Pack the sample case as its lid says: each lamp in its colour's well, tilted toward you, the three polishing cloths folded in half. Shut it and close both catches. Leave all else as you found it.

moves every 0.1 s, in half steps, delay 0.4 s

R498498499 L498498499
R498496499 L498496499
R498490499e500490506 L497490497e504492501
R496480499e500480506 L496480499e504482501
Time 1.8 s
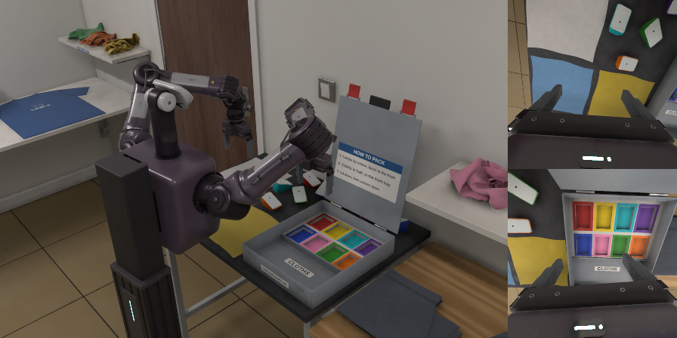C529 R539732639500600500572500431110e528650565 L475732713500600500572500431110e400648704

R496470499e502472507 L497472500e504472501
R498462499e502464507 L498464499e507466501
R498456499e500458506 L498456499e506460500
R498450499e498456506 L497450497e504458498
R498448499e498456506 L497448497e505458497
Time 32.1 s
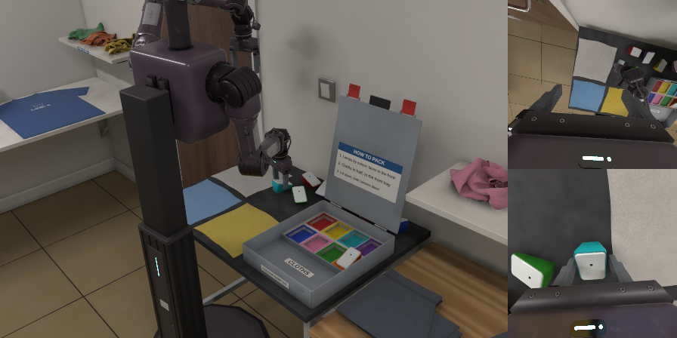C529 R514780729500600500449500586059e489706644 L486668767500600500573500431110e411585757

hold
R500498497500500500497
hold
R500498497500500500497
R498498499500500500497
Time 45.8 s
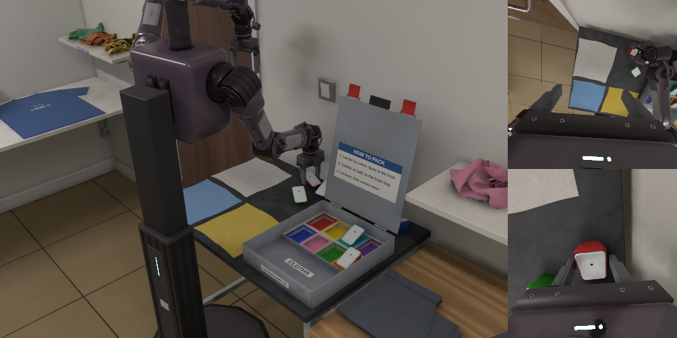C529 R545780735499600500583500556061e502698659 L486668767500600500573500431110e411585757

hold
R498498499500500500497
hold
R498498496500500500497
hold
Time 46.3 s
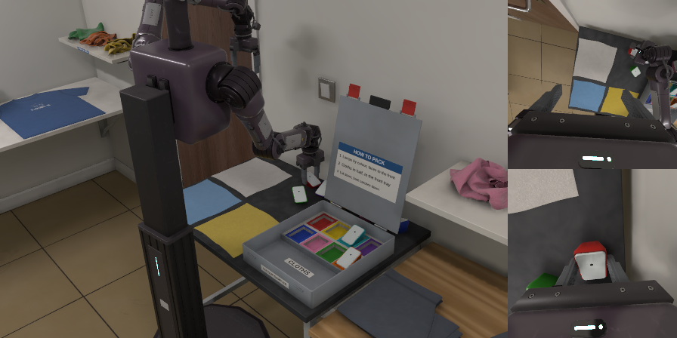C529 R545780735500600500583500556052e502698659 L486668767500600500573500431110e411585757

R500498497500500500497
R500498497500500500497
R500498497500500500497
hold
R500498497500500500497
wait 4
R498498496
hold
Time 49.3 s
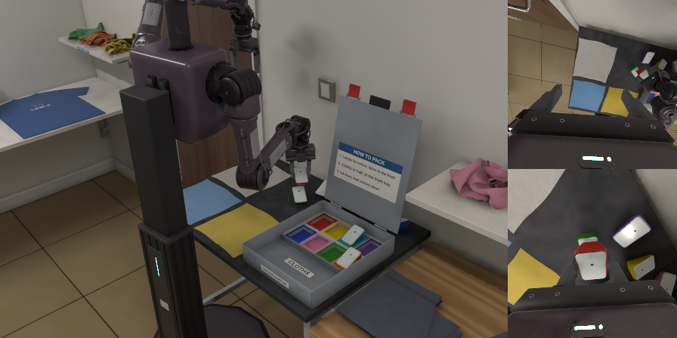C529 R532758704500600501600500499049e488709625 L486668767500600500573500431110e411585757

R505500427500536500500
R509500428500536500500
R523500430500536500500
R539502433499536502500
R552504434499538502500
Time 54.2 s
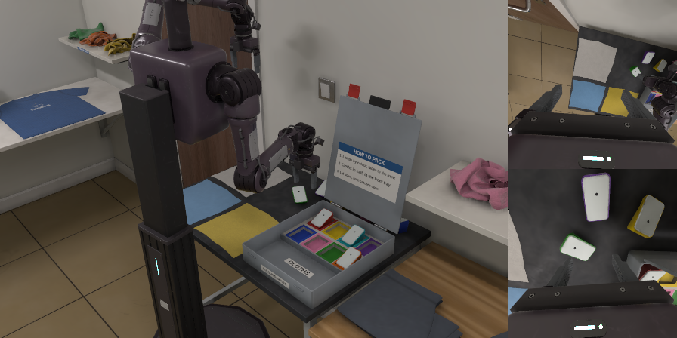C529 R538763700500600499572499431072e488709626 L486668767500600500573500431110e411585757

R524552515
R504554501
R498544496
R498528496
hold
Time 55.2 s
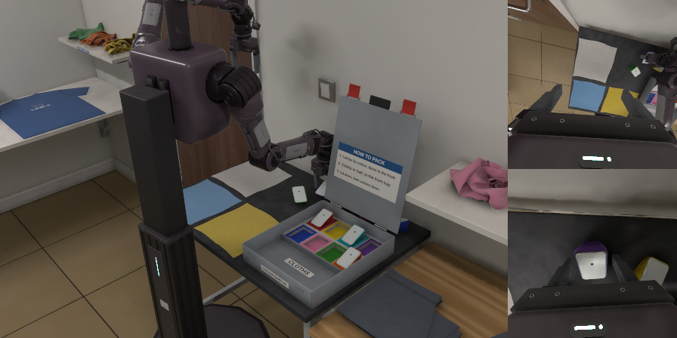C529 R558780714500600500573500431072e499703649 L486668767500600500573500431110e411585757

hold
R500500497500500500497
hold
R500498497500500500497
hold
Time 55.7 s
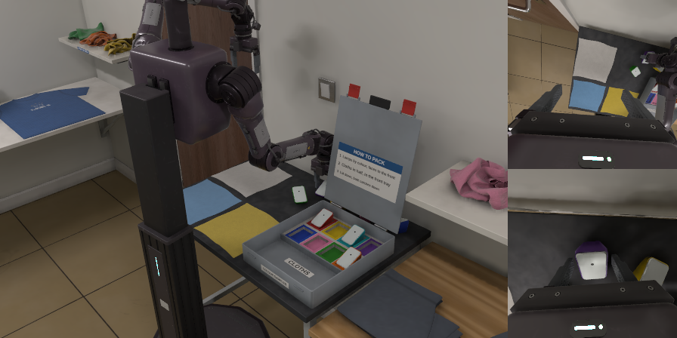C529 R558780715500600500573500431069e499703649 L486668767500600500573500431110e411585757

R498498499500500500497
hold
R498498499500500500497
hold
R500498497501500498497
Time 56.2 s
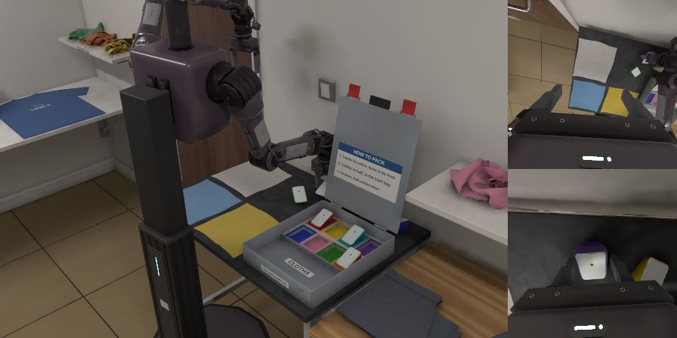C529 R558780714500600500573500431060e499703649 L486668767500600500573500431110e411585757

hold
R498498496500500500497
hold
R498498499500500500497
hold
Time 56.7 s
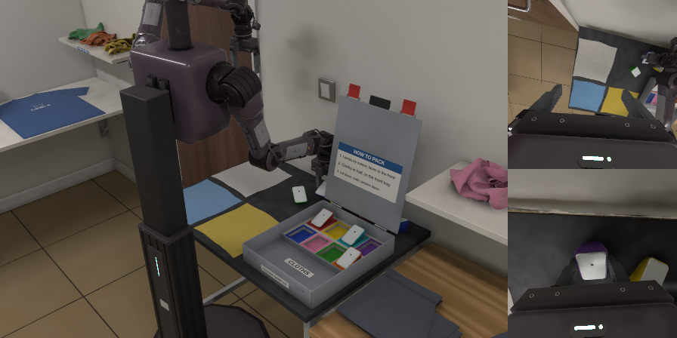C529 R558780715500600500573500431054e499703649 L486668767500600500573500431110e411585757

R498498499500500500497
hold
R498498499500500500497
hold
R500498497500500500497
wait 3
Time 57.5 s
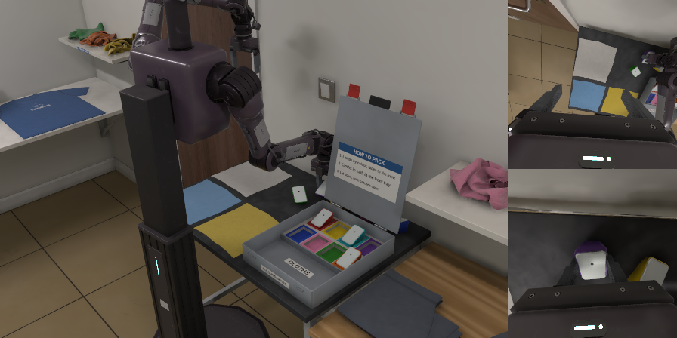C529 R558780714500600500573500431049e499703649 L486668767500600500573500431110e411585757

Re510498498
Re514500491
Re516500490
Re518498492
Re519496493
Re521494494
Re524494497
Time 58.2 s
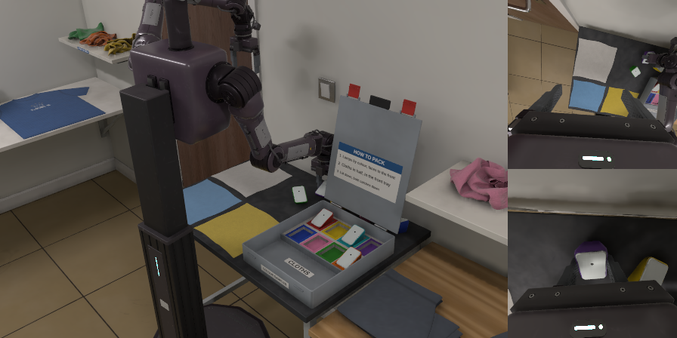C529 R558780714500600500573500431049e500704647 L486668767500600500573500431110e411585757

Re525492498
Re527492500
Re530490502
Re531488503
Re533484505
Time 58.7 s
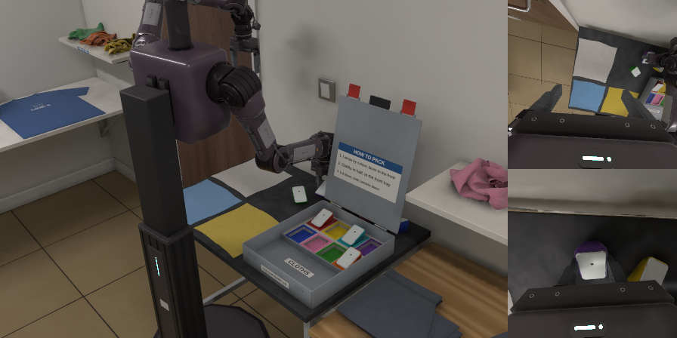C529 R558780714500600500573500432049e505703644 L486668767500600500573500431110e411585757

R498498499e534482506
Re536482507
Re537480506
Re539476507
Re539474510
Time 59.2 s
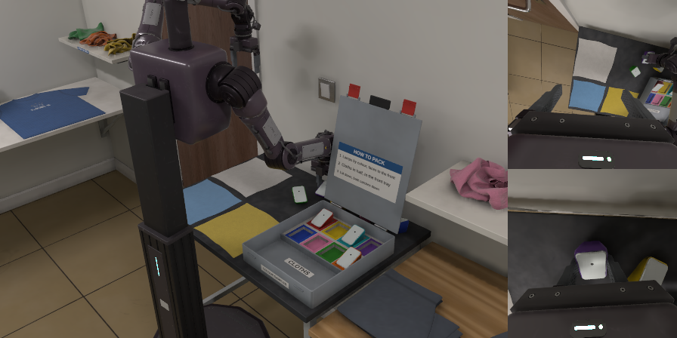C529 R558780715500600500573500432049e512701643 L486668767500600500573500431110e411585757

Re537474509
Re536472510
Re535470512
Re534470513
Re529470515
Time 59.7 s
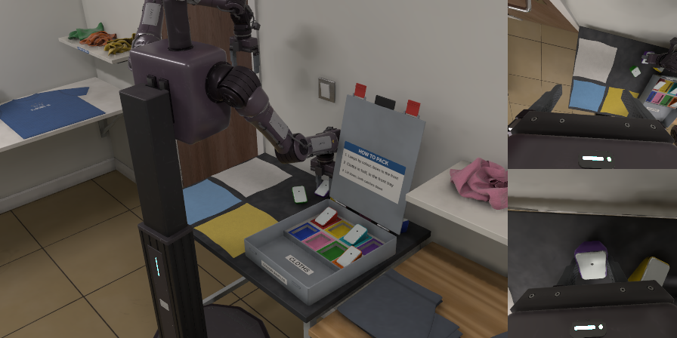C529 R557780715500600500573500432049e521696644 L485668767500600500573500431110e411585757

Re527470515
Re525470517
Re522470517
Re521470518
R498494499e518472516
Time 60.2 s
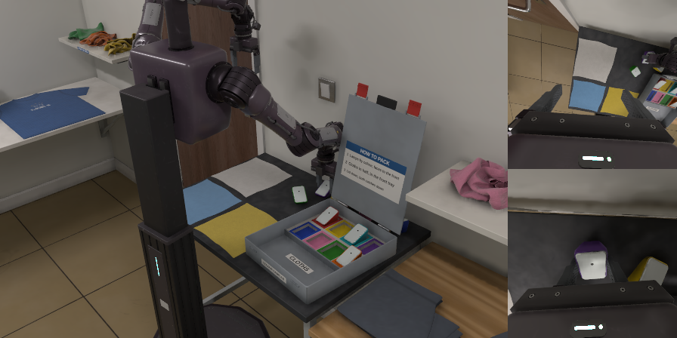C529 R558780714500600500573500431049e530689645 L486668767500600500573500431110e411585757

R498480499e515480507
R498460499
R497440497
R491426495
R470432479
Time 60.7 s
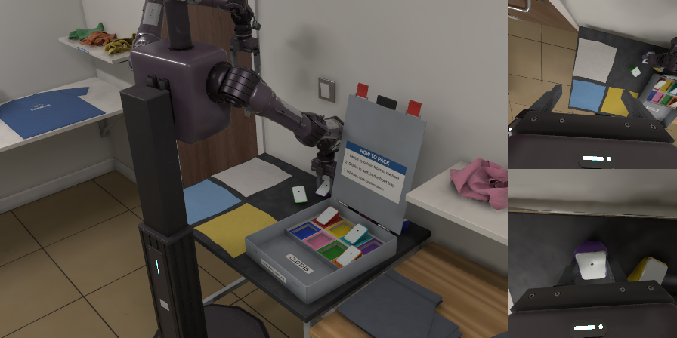C529 R558779714500600500573500431049e537682648 L486668767500600500573500431110e411585757

R448450463500502500500e514498454
R430470450500504500500e516494448
R422480443500504500500e519486450
R419486440e522476456
R423488439500504500500e523468462
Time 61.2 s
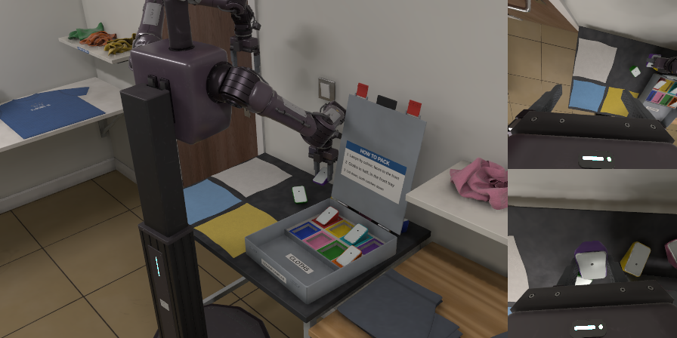C529 R554763712500600500573500431049e541679641 L486668767500600500573500431110e411585757

R440492429499506502500e525460456
R461494416499506502500e524456444
R483498406499506502500e515462428
R502500403500506503500e504466416
R522500405500504500500
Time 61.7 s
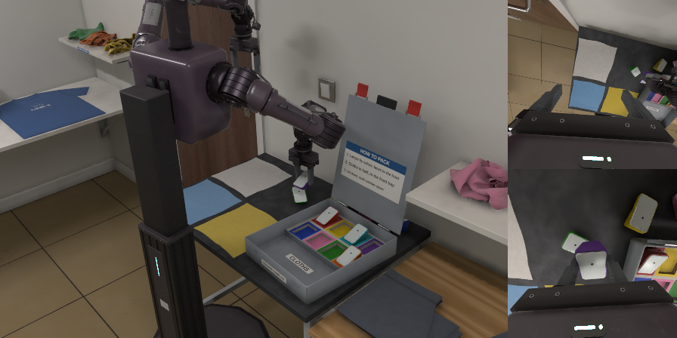C529 R535759697501600500570499429049e547674626 L486668767500600500573500431110e411585757

R539498412500504500500
R551498420
R558498424500502500500
R561498423
R560498422500502500500
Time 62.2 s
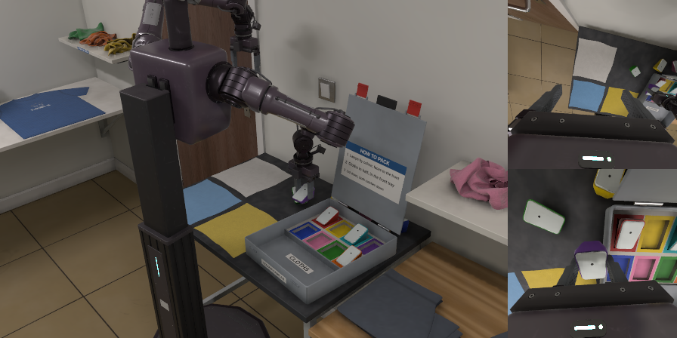C529 R534758670501600500566500425049e550663605 L486668766500600500573500431110e411585757

R558498424
R558498424500502500500
R558498424
R560498425498502499500
R561500426
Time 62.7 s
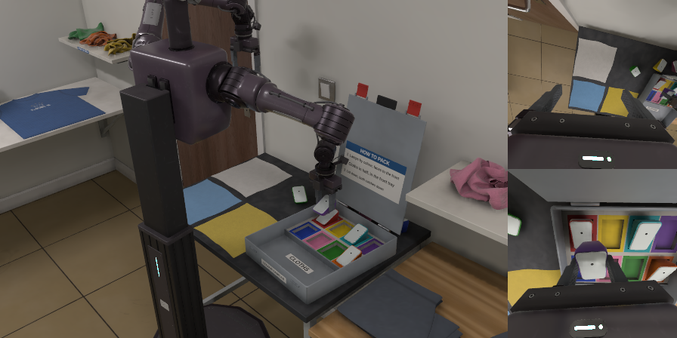C529 R549758650500600500565500424049e546650586 L486668767500600500573500431110e411585757

R564500429
R567500431501502498500
R565506437
R549530453
R529550472
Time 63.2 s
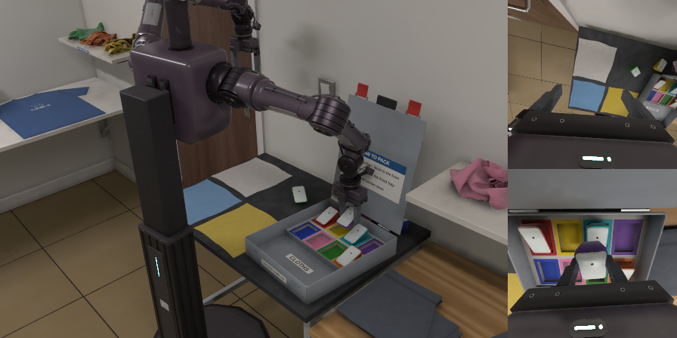C529 R569759627500600500563500423049e542641578 L486668766500600500573500431110e411585757

R512556486
R501554496
R497542500
R494528500
R496518499
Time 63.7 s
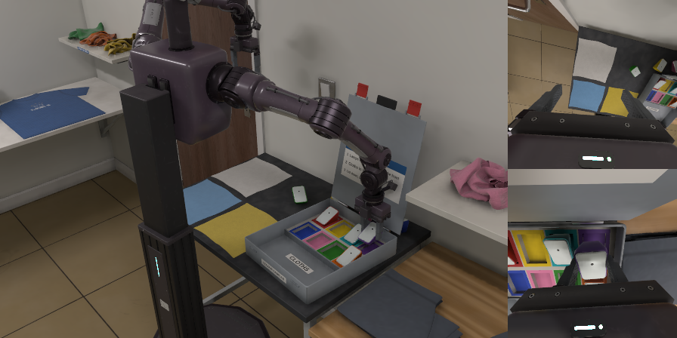C529 R583765615500600500563500422049e542643579 L486668766500600500573500431110e411585757

R497512500500500500510
R494508498499498502509
hold
hold
hold
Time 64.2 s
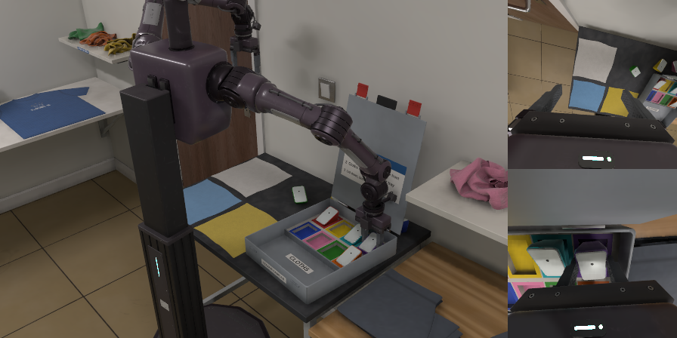C529 R584776614501600501563500422049e544650582 L486668767500600500573500431110e411585757

hold
hold
hold
hold
hold
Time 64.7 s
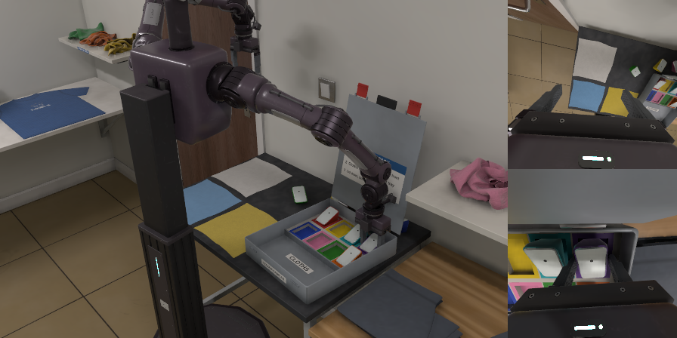C529 R583777614500600500563500423058e544651583 L486668766500600500573500431110e411585757

R496498502
hold
hold
R497494500
R497480500
R497462500
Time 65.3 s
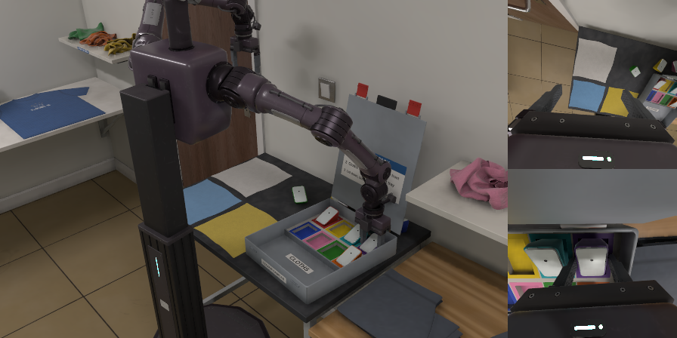C529 R583777614500600500563500423058e544651583 L486668767500600500573500431110e411585757

R494440500
R489430506501498498504
R462448525500490500500
R431472546500480500509
R419488557500476500500
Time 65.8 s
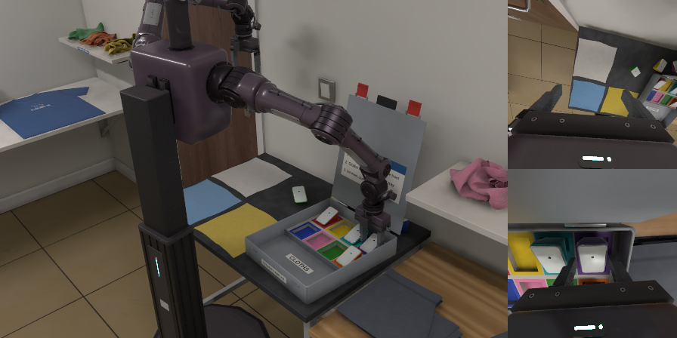C529 R583774614500600500563500423058e544648581 L486668767500600500573500431110e411585757

R416496560500474500505
R418498561500474500500
R419498562500474500500
R430500572500474500500
R442500582500476500500e521544540
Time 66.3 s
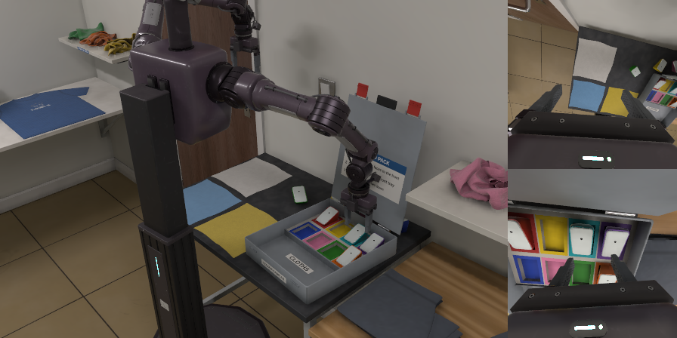C529 R571762623501600500573500431067e541640577 L486668766500600500573500431110e411585757

R450498589500476500500e524550552
R454498590500474500500e523552559
R451498587499476502500
R452498588500476500500
R455500591500474500500
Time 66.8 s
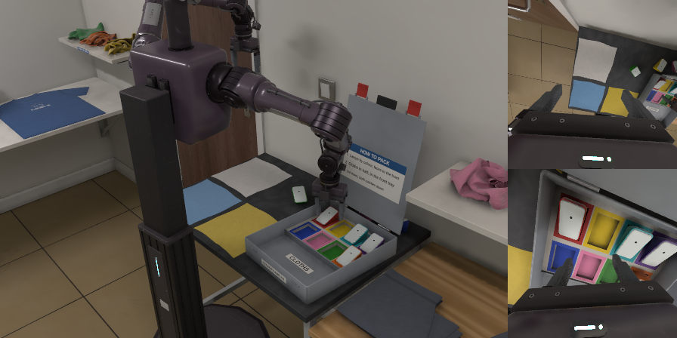C529 R551762642501600500587500451072e544648582 L486668766500600500573500431110e411585757

R463502592500474500500
R473506595500474500500
R480508596500476500500
R483508599500476500500
R483512596500474500500e492520601
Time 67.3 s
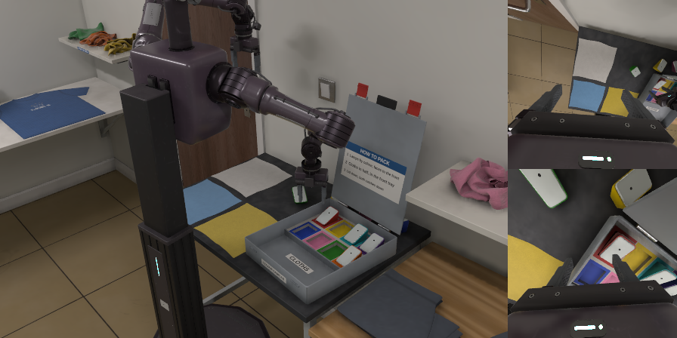C529 R538762668500600500597500474072e549662600 L486668767500600500573500431110e411585757

R484522589501476498500
R487532579501480498500
R490548545500488500500
R497556513
R498550496
